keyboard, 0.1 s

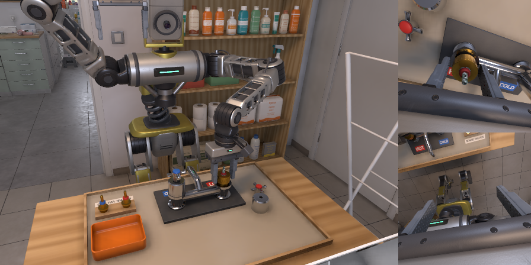R -209 108 827, 0 100 0, -94 0 -35, 110. L 87 510 725, 0 100 0, -91 0 -42, 52. Base. Camera 1437, 1 44 90, 100 -2 0

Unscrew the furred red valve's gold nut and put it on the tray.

L> e3 x40
